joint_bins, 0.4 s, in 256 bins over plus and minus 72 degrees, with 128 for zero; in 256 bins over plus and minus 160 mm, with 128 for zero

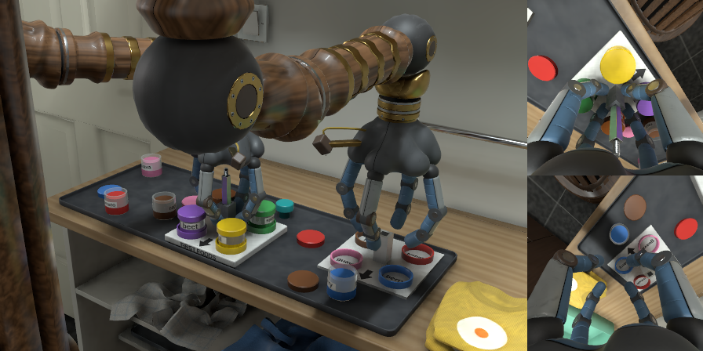R joints 11 -7 -5 99 0 -92 -1, 483 -280 122, 0 0 -100, 100 -9 0, 62, tips 0 -41 179, 41 0 179, 0 41 178, -41 0 179. L joints -18 4 -9 79 0 -82 25, 511 32 58, 0 0 -100, -100 2 0, 37, tips 0 28 179, 29 0 179, 0 -29 178, -29 0 178. Torso joints 763. Base. Camera -342 -539 571, 80 46 -39, 50 -86 1

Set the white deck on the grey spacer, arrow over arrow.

126 135 126 119 129 130 132 80 128 128 128 127 128 128 128 128 128 129 128 128 128 126 128 140 128 118 128 72 128 137 128 136 128 128 128 120 128 120 128 128 128 128 128 128
